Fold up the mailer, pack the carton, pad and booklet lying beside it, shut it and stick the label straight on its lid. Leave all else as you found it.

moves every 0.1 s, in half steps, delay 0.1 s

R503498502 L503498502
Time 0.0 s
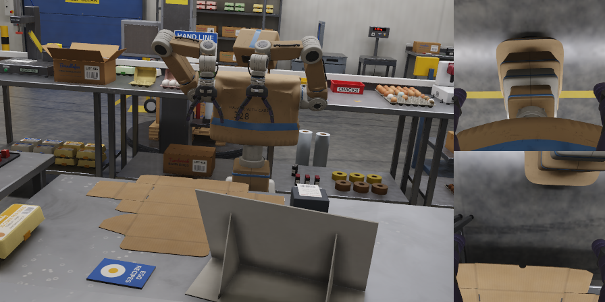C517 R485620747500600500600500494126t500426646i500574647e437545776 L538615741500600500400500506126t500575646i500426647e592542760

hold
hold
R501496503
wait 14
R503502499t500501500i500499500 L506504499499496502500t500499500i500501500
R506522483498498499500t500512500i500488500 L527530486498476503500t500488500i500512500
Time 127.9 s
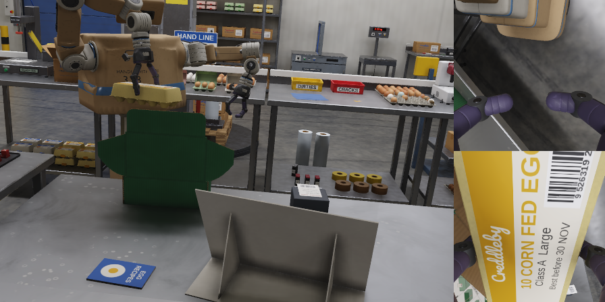C517 R437580666516598486545506589089t500445646i500551647e372500666 L514620763470593478567537565030t500524630i500477630e530556830

R553608479504468498500e564564464
R547612470504470498500e559570466
R543608465504472498500e552576469
R541614460503472495500e550584472
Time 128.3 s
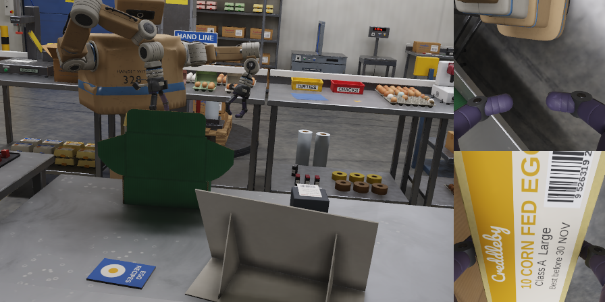C517 R450604662518598493521503598089t500445646i500551647e386513659 L514620763470593478567537565030t500524630i500477630e530556831

R536602461503476495500
R520564475502484497500
hold
hold
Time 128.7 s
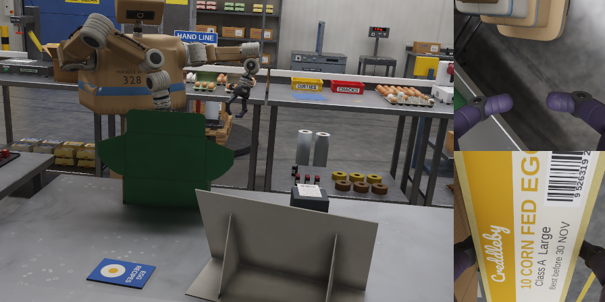C517 R458626655520598500504499600089t500445646i500551647e395529654 L514620763470593478567537565030t500524630i500477630e530556831

hold
R495518492498500499500
R495540485
R493550484e506550483
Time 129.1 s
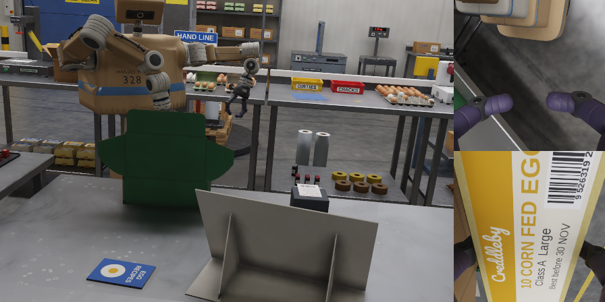C517 R458627655521598499504500600089t500445646i500551647e395530653 L514619763470593478567537565030t500524630i500477630e530556831

R493544484
R492542486
R495540485
R495542490
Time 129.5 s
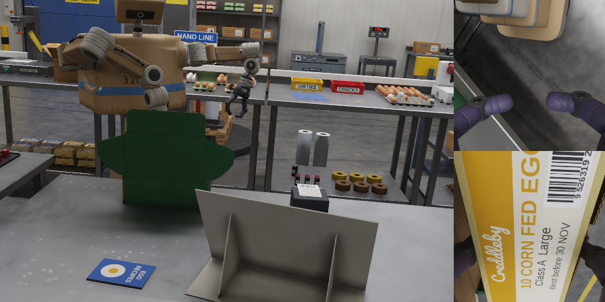C517 R457639651521598499504500600089t500445646i500551647e396539650 L514620763470593478567537565030t500524630i500477630e530556831

R496544491e508548495
R498544496e508550498
R497542498
R496536502498500499500
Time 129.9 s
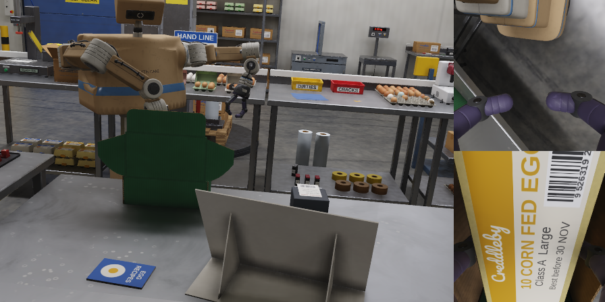C517 R457649649521598499504500600089t500445646i500551647e397549649 L514620763470593478567537565030t500524630i500477630e530557831

R497526501
R496522502e503532499
R497516501
R496508500
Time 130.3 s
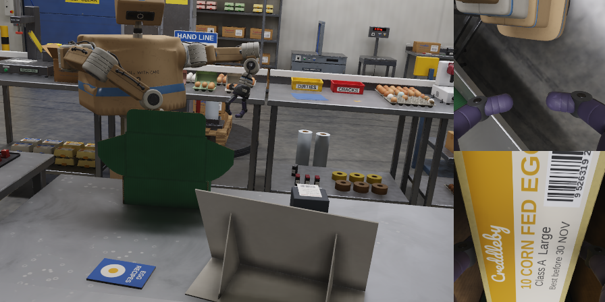C517 R457657649521598499504501600089t500445646i500551647e398556649 L514620763470593478567537565030t500524630i500477630e530557831

hold
hold
hold
R497500501t500513500i500481499
Rt500499500i500500501
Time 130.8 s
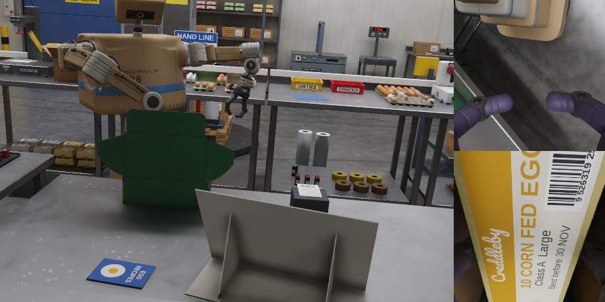C517 R458659649521598499504501600090t500445646i500551647e398557649 L514620763470593478567537565030t500524630i500477630e530556831

Rt500498500i500502500
Rt500496500i500504500
Rt500492500i500509500
Ri500510500
Rt500497500i500506500
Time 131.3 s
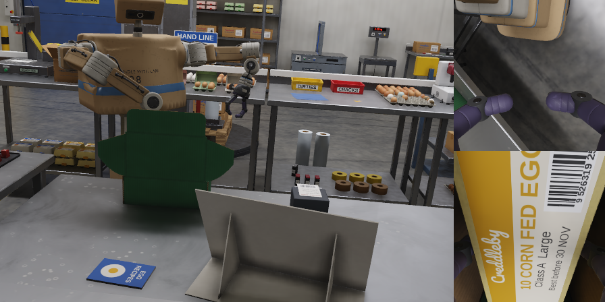C517 R457659649521598499504501600100t500439646i500556647e398558649 L514620763470593478567537565030t500524630i500477630e530556831

Rt500501500
hold
Rt500501500
R497490501
R497478501
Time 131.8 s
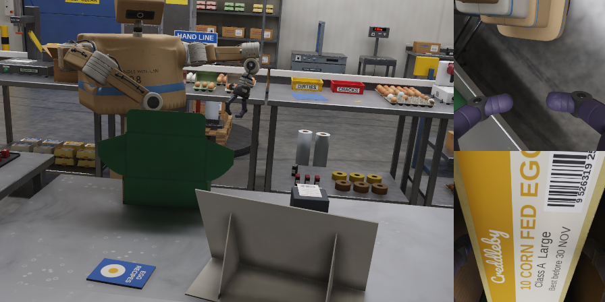C517 R457659649521598499504501600108t500437646i500562647e398557649 L514620763470593478567537565030t500524630i500477630e530556831

R496466502
R496454502
R496440502
R497428501
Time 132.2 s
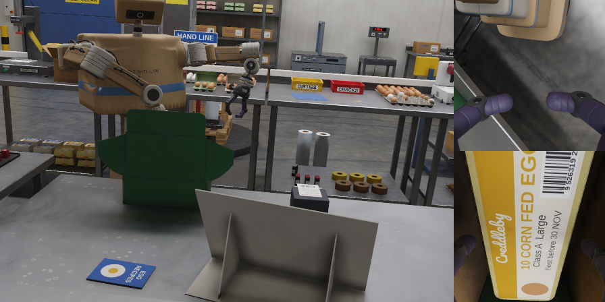C517 R457651649521598498504501600108t500437646i500562647e397553648 L514620763470593478567537565030t500524630i500477630e530556831

R497424512
R498426529
R497442531
R498472518
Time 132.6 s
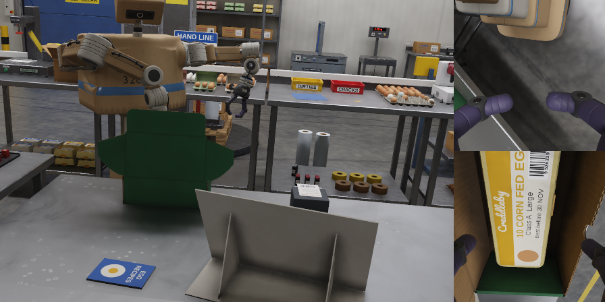C517 R458636653521598498504501600108t500437646i500562647e394543648 L514620763470593478567537565030t500524630i500477630e530556831

R498492503
hold
hold
hold
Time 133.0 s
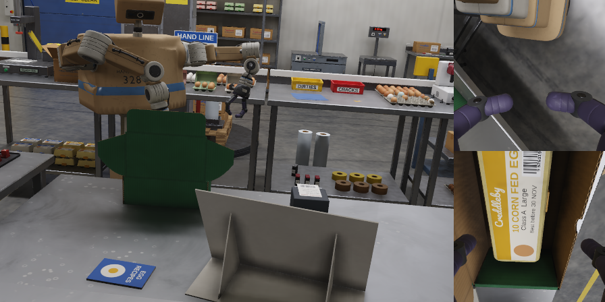C517 R457634654521598498504501600108t500437646i500562647e394541649 L514620763470593478567537565030t500524630i500477630e530556831

hold
R496498500
hold
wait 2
R474482531507528504500
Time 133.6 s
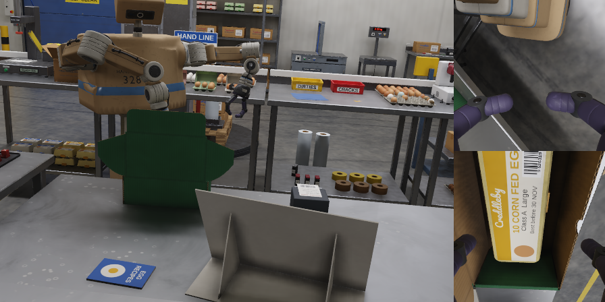C517 R457634654521598499504501600108t500437646i500562647e394541648 L514620763470593478567537565030t500524630i500477630e530556831

R452470560512556507500e488482497
R446468568513568510500e493482500
R456472560513570510500e501486506
R466480547511570509500e507494507
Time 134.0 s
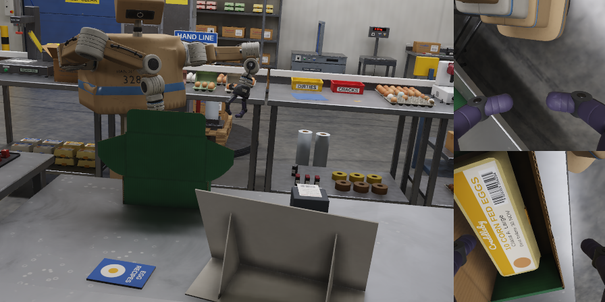C517 R449629665516599499541495591108t500437646i500562647e392538648 L514620763470593478567537565030t500524630i500477630e530556831

R475488534511570509500e510500506
R481496516509570508500
R483502504507564507500
R491502499505542503500
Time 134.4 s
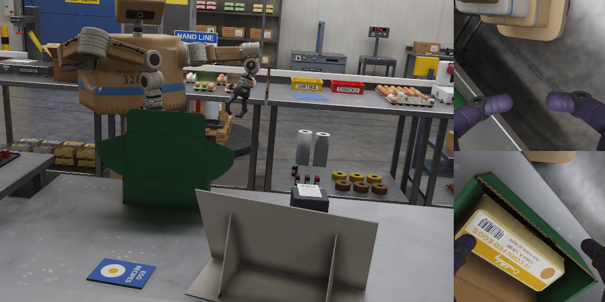C517 R444628671510600499581493559108t500437646i500562647e393538649 L514620763470593478567537565030t500524630i500477630e530556830

hold
hold
hold
B501501500
B504503502
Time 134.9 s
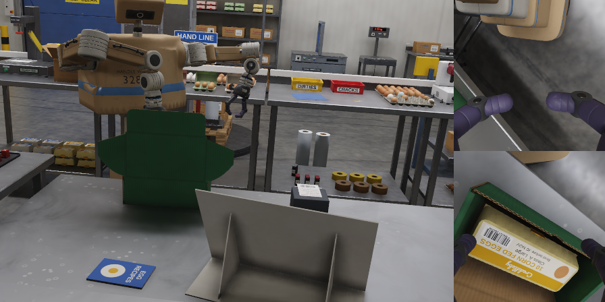C517 R444628671508600500587493548108t500437646i500562647e393539648 L514620763470593478567537565030t500524630i500477630e530556831

R497498501 B510506503
B515510505
B520513507
B525516509
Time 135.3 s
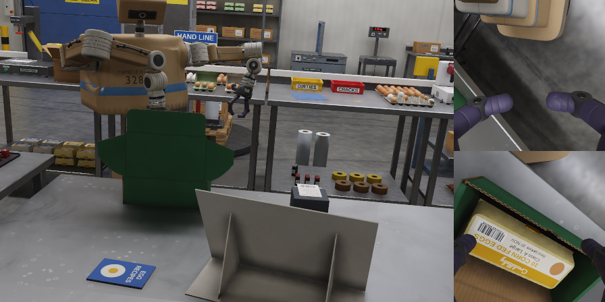C517 R448628669509600500587493549108t500437646i500562647e398539647 L518619762470593478566537565030t500524630i500477630e533556830

B529519510
B532522511
B536524512
B539526513
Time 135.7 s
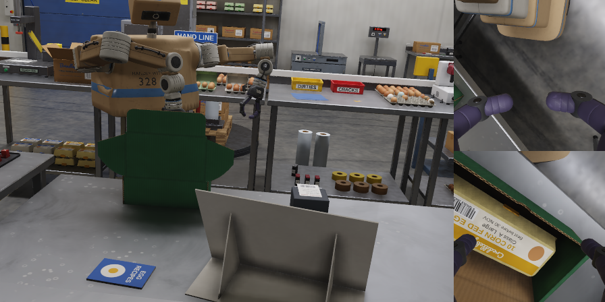C517 R465628666509600500585493552108t500437646i500562647e415539642 L532620760471593477564537567030t500524630i500477630e545556829

B543528515
B544529515
B547531516
B548532516
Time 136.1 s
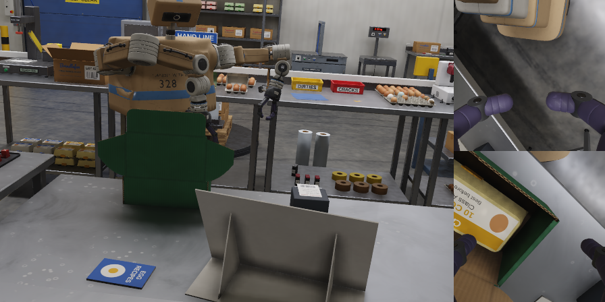C517 R488628661508600500583493555108t500437646i500562647e440539635 L551620758472593476561537570030t500524630i500477630e561556827

B547532516
B547532516
B547531516
B546531516
